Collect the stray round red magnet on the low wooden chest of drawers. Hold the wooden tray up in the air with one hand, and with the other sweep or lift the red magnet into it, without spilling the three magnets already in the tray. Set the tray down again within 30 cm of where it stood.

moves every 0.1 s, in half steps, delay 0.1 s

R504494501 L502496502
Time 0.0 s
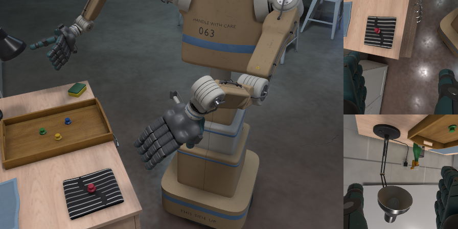C537 R343689629434530431573508432156t500404681i543593684m514593684r486593684l457593684e439604674 L497686452458590514579529554156t500597680i543407683m514407683r486407683l457407683e573661500

R508496499t500506500i500494500m500494500r500494500l500494500
R512500500502498502500t500511500i500489500m500489500r500489500l500489500 L504496501
R524506500505492505500t500511500i500489500m500489500r500489500l500489500
R536512500507488505500t500510499i500489500m500489500r500489500l500489500
R549522498509486506500t500509499i500489500m500489500r500489500l500489500
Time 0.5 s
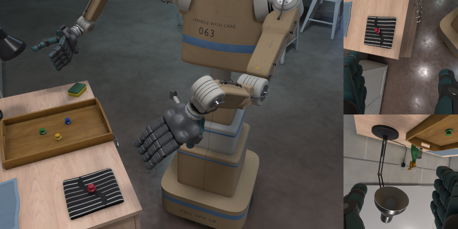C537 R346691629436530430576511436142t500414681i543582684m514582684r486582684l457582684e440605675 L497686452459590514580528554156t500597680i543407683m514407683r486407683l457407683e573661500

R561530498513480508500t500509499i500490499m500490499r500490499l500490499
R574534496514476512500t500510499i500490499m500490499r500490499l500490499
R582538497514474512500t500510500i500489500m500489500r500489500l500489500
R584540495516474513500t500511500i500495500m500495500r500495500l500495500
R584540495516474513500t500505500i500495500m500495500r500495500l500495500
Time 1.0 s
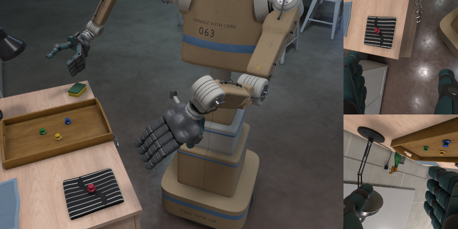C537 R365702628448534422585526454112t500427681i543565684m514565684r486565684l457565684e446610681 L497686452459590514580528554156t500597680i543407683m514407683r486407683l457407683e573661500

R584540495516474513500t500504500i500497500m500497500r500497500l500497500
R582542495518474513500t500504500i500497500m500497500r500497500l500497500
R582544495520472515500t500500499i500499500m500499500r500499500l500499500
R582546497519472517500t500505500i500497500m500497500r500497500l500497500
R579548499521474518500t500502500i500499500m500499500r500499500l500499500
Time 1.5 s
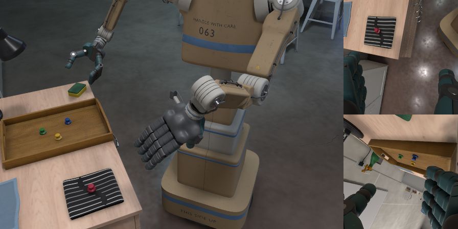C537 R388715626462541417588545482103t500433680i543562684m514562684r486562684l457562684e454616686 L497686452459590514580528554156t500597680i543407683m514407683r486407683l457407683e573661500

R575550500525476520500t500505500i500498500m500498500r500498500l500498500
R573554500529474523500t500501500i500501500m500501500r500501500l500501500
R569558501531474523500
R560556504533476524500
R554554507533478524500
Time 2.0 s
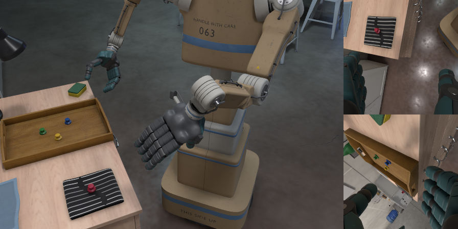C537 R407731626471554421576564515100t500436680i543561684m514561684r486561684l457561684e464622691 L497686452459590514580529554156t500597680i543407683m514407683r486407683l457407683e573661500

R545546507531480521500
R534534505525484518500
R524522504518488513500
R516512503511492506500
R508504501506496503500
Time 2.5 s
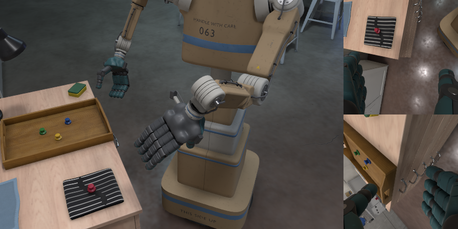C537 R417742628471566430559569541100t500436680i543562684m514562684r486562684l457562684e471626693 L497686452459590514580529554156t500597680i543407683m514407683r486407683l457407683e573661500

hold
hold
hold
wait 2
R504494503
hold
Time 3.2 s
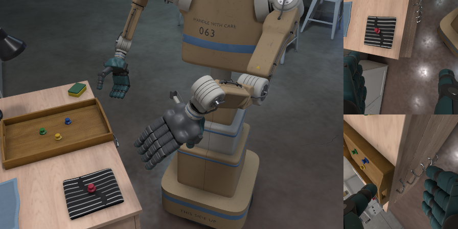C537 R417743628471567431558569543100t500436680i543562684m514562684r486562684l457562684e471626693 L497686452459590514580529554156t500597680i543407683m514407683r486407683l457407683e573661500

R504494501
hold
hold
R499500496t500498500i500502500m500502500r500502500l500502500
R494504489t500497500i500503500m500503500r500503500l500503500
R485510477
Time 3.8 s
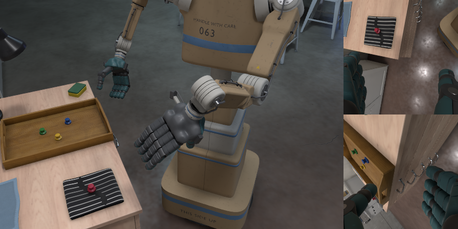C537 R417743627471567431558569543101t500435680i543562684m514562684r486562684l457562684e471626693 L497686452459590514580529554156t500597680i543407683m514407683r486407683l457407683e573661500

R481516469
R478520460
R474524457t500503500i500497500m500497500r500497500l500497500
R478526462t500505500i500495500m500495500r500495500l500495500
R483526467
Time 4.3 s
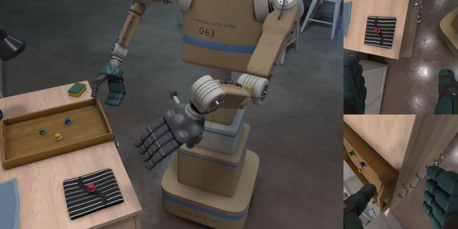C537 R411750617471566431558569542103t500434680i543563684m514563684r486563684l457563684e469636689 L497686452459590514580529554156t500597680i543407683m514407683r486407683l457407683e573661500

R486526473t500503500i500499500m500499500r500499500l500499500
R491526480t500510500i500496500m500496500r500496500l500496500
R500522490500500502500t500502500i500499500m500499500r500499500l500499500
R508516499497498506500t500507500i500496500m500496500r500496500l500496500
R520512513492498509500t500498500i500499500m500499500r500499500l500499500
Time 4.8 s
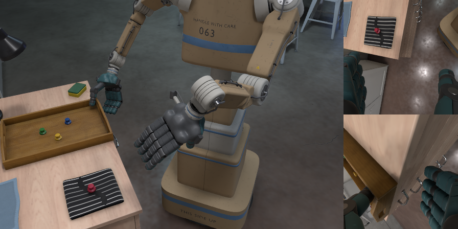C537 R408758611471566430558570542093t500440680i543558684m514558684r486558684l457558684e469647684 L497686452459590514580528554156t500597680i543407683m514407683r486407683l457407683e573661500

R530508525490496511500i500501500m500501500r500501500l500501500
R535506532490496511500i500501500m500501500r500501500l500501500
R535506534490496511500
R535506534490496513500t500504500
R533506532490498513500t500501500i500497500m500497500r500497500l500497500
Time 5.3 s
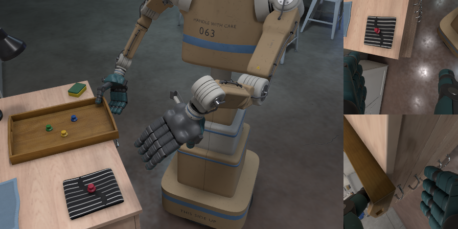C537 R415760617468556424549579538098t500434680i543558684m514558684r486558684l457558684e477653684 L497686452459590514580528554156t500597680i543407683m514407683r486407683l457407683e573661500

R528506527490498513500t500507501i500498500m500498500r500498500l500498500
R519504521492496511500t500514501i500495500m500495500r500495500l500495500
R510502516494496509500t500521500i500494500m500494500r500494500l500494500
R503500509494498509500t500522500i500494500m500494500r500494500l500494500
R501500506496498510500t500521499i500495500m500495500r500495500l500495500
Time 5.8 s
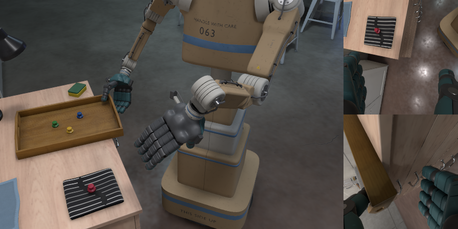C537 R419760620466547419540585533088t500439680i543553684m514553684r486553684l457553684e482657683 L497686452459590514580529554156t500597680i543407683m514407683r486407683l457407683e572661500

R501502508496498510500t500516500i500498500m500498500r500498500l500498500
R499502508496498512500t500515500i500499500m500499500r500499500l500499500
R499502508496498512500t500512500
R499500506496498510500t500513500i500499500m500499500r500499500l500499500
R499500506496500510500t500510500
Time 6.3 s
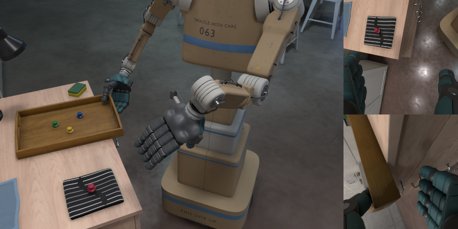C537 R418759619466542416533589531078t500446680i543550684m514550684r486550684l457550684e481660681 L497686452459590514580529554156t500597680i543407683m514407683r486407683l457407683e572661500

R499498504496500512500t500511499
R499498504496498512500t500509499
R497498504496498512500t500509499
R498496502496498512500t500506500
R498494502496498510500t500506500
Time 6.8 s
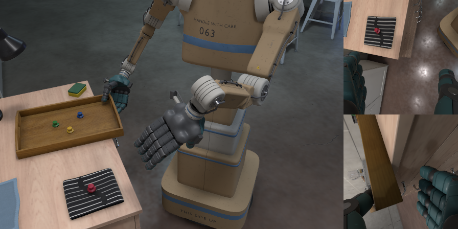C537 R416759619464537414524592529072t500452680i543549684m514549684r486549684l457549684e481662678 L497686452459590514580529554156t500597680i543407683m514407683r486407683l457407683e572661500

R498494500496498510500t500504500
R498494498496498510500t500504500
R498492498496498510500t500503500
R500492500494498509500t500503500
R502492502494500509500t500501500
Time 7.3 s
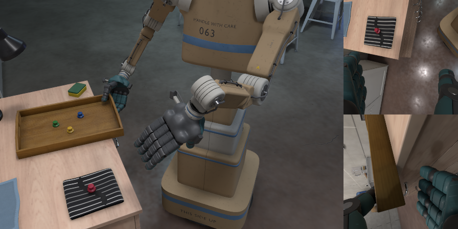C537 R415758618464532412516595527068t500455680i543549684m514549684r486549684l457549684e480665676 L497686452459590514580528554156t500597680i543407683m514407683r486407683l457407683e572661500

R504492501496500510500t500502500
R506490501497498508500t500501500
R506492503495498505500t500502500
R504492503493500505500t500501500
R504492501
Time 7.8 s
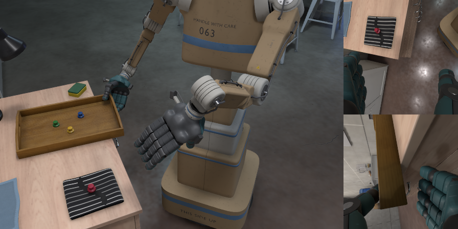C537 R416756618463525411510597523068t500456680i543549684m514549684r486549684l457549684e480667674 L497686452459590514580529554156t500597680i543407683m514407683r486407683l457407683e572661500

R506492501495500503500
R504492501493500503500
R504492501493500503500
R504492501493500503500
Rt500517496i500485498m500485498r500485498l500485498
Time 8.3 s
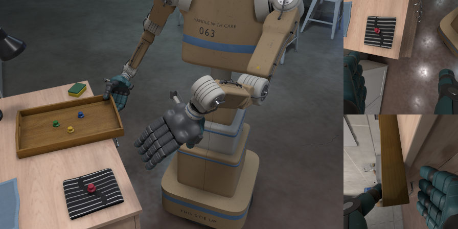C537 R417755618462520410508598518067t500456680i543549684m514549684r486549684l457549684e480669672 L497686452459590514580528554156t500597680i543407683m514407683r486407683l457407683e572661500

R502494498498500502500i500484498m500484498r500484498l500484498
Rt500517496i500485499m500485499r500485499l500485499
Rt500516496i500489499m500489499r500489499l500489499
Rt500515496i500490499m500490499r500490499l500490499
Rt500515496i500492499m500492499r500492499l500492499
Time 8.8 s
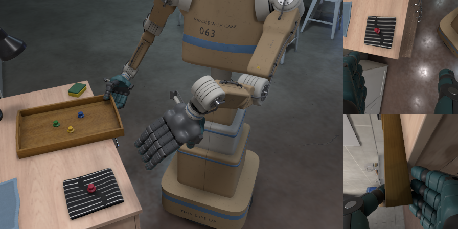C537 R417754617462518409507598516036t500468677i543530682m514530682r486530682l457530682e480670672 L497686452458590514579529554156t500597680i543407683m514407683r486407683l457407683e572661500

Rt500515497i500494500m500494500r500494500l500494500
Rt500515497i500495500m500495500r500495500l500495500
Rt500515497i500496500m500496500r500495500l500495500
Ri500496499m500496499
R509502508497500504500t500515496i500495499m500495499r500495499l500495499
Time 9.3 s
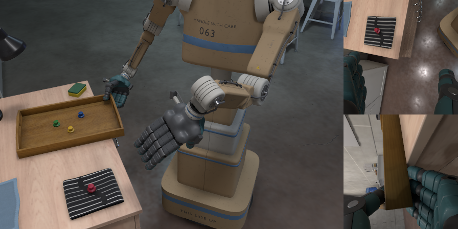C537 R416754617462519409508598517024t500473677i543523682m514523682r486523682l457523682e480669672 L497686452459590514580528554156t500597680i543407683m514407683r486407683l457407683e572661500

Rt500514496i500494499m500494499r500494499l500494499
hold
hold
hold
R515500508
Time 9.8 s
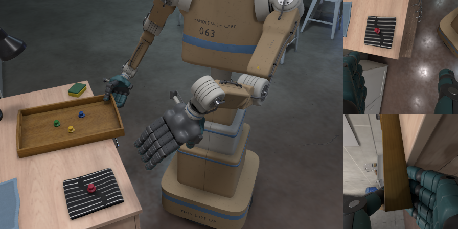C537 R416754617462519409508598517021t500474677i543521682m514521682r486521682l457521682e480669672 L497686452459590514580528554156t500597680i543407683m514407683r486407683l457407683e572661500

R520500511
R524500514
R524500514t500511497i500497499m500497499r500497499l500497499
Rt500503499i500499500m500499500r500499500l500499500
Rt500499500i500501500m500501500r500501500l500501500
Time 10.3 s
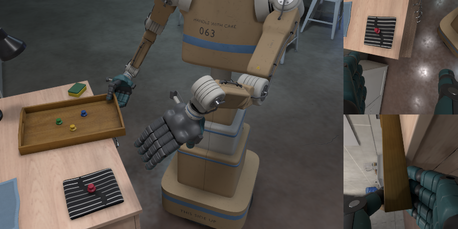C537 R420754619462519409508598517021t500475677i543521682m514521682r486521682l457521682e482669673 L497686452459590514580528554156t500597680i543407683m514407683r486407683l457407683e572661500

Rt500498500i500502500m500502500r500502500l500502500
R506498503i500502500m500502500r500502500l500502500
Rt500498500i500503500m500503500r500503500l500503500
Rt500494500i500508500m500508500r500508500l500508500
Rt500491502i500509501m500509501r500509501l500509501
